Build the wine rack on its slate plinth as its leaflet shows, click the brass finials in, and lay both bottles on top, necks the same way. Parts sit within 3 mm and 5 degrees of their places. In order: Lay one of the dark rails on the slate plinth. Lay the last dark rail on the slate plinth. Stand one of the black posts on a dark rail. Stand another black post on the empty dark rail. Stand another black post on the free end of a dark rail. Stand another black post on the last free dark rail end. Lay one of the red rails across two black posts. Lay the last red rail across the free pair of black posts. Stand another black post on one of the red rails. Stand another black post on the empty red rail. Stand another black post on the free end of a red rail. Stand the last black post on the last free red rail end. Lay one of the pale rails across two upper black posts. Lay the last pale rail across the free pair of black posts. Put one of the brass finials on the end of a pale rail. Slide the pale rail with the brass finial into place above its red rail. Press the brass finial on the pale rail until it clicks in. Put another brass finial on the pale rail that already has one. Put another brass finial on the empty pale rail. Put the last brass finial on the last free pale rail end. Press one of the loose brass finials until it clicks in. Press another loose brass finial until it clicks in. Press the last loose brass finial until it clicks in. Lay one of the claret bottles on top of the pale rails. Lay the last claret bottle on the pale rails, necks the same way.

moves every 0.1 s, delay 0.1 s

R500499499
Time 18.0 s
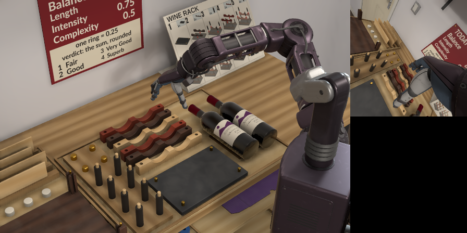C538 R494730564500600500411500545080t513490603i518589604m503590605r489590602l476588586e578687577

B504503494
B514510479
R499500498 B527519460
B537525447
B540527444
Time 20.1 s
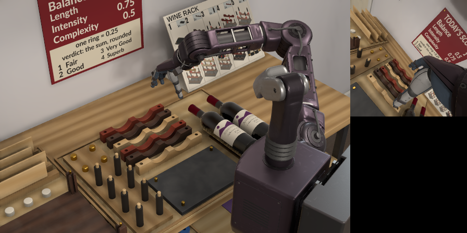C538 R492730578500600500421500562080t513490603i519589604m504590605r488552595l478562591e577687575

Rl503482463
Rr500500489
Rr500501497l500500495
R499503499t500509501i500488501m500491500r500500498l500500498
R498511501500501500500t500512501i500485501m500488500r500500499
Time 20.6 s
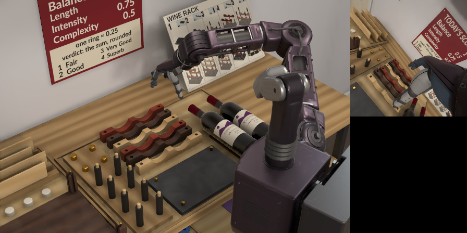C538 R492730578500600500421500562080t513490603i520589604m505589605r492534556l482532552e577688575

R497523505500503500500t500514501i500487500m500488500
R495537509500504500500t500512500i500489500m500488500
R494548512500505500500t500512500i500488500m500488500
R493554513500506500500t500513500i500488500m500488500
R492555513501506500500t500512500i500493500m500488500e485519506
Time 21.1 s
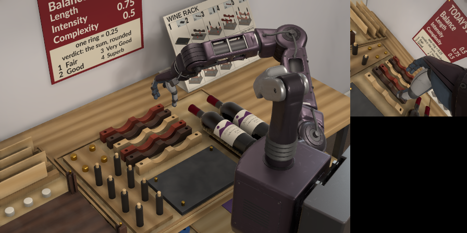C538 R490745583500600499425500566046t513509605i520567605m505570605r492534556l482532551e574695578

R492556513501506500500t500504500i500495500m500495500
R493556513500506500500t500503500m500495500
R493556513500507500500m500498500
R494552513500506501500t501512498i500494499m500493498r500500498l501501498
R494545511501505501500t500503500i500498500m500498500r500500499l501500499
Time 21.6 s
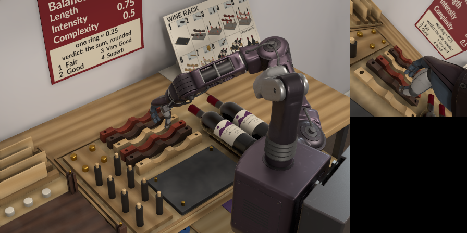C538 R486773590501600499432501574030t513517605i520560605m505560605r492534556l482532551e565706580

R495536508501504500500t499500500i500501500m500501500r500500501
R497524505501503500500t499496501m500502501r500500501
R498514502
R500506501t500499500
hold
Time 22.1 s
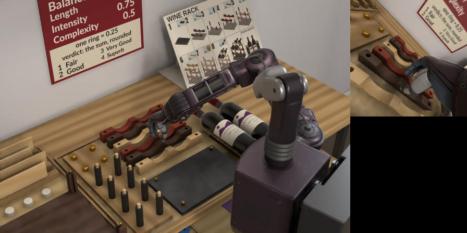C538 R484787593500600500436500577028t512519605i520560605m505559605r492534556l482533550e560713580

R500499499
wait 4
R500498498
hold
hold
hold
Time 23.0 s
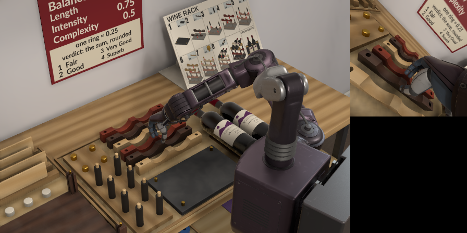C538 R484787593500600500436500577028t512519605i520560605m505559605r492534556l482533550e560713580

R501505499
R502510499500501500500
R503512499e499503500
R502510498
R501506498
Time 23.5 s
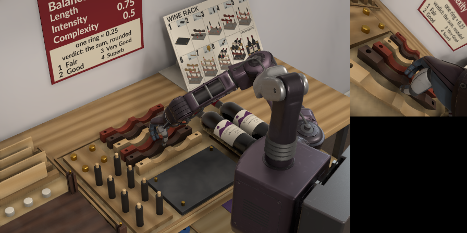C538 R485791593500600500437500577028t512519605i520560605m505559605r492534556l482533550e560714580

R500504498t500496500i500504500m500504500
R499501501
R498501502i500503500m500505500
Rm500505500
R499503501m500506501
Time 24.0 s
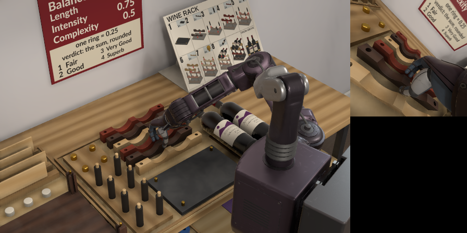C538 R485791593500600500437500577033t512516604i520563605m505560604r492534556l482533550e559715580

R500504500
R501505499t500506500i500495500m500499502
R501505499m500498502
R501504499i500495500m500498501
Rt500505500i500495500m500497501
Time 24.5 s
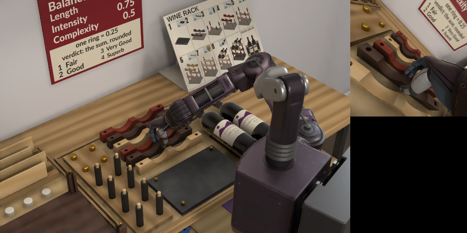C538 R485792593500600501437499577024t512521604i520558605m505557605r492534556l482533550e559715580

Rt500504500i500495500m500496501
Rt500504500i500495500
Rt500499500i500495500m500501500
Rt501507498i500497499m500498499
Rt502515495i499495498m500495497r500500498l500500498
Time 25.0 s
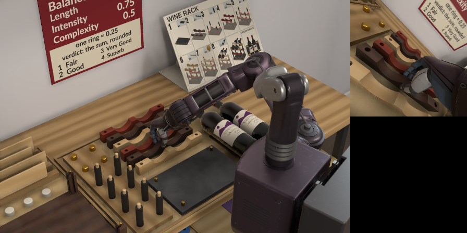C538 R485792593500600501437499577020t512522605i520553606m505555605r492534556l482533550e559715580

Rt502522493i499493497m500491497
Rt502519494i499491497r500500497
Rl501500498
Rm499491497r500500498
Rr500500498l501501498
R500499499
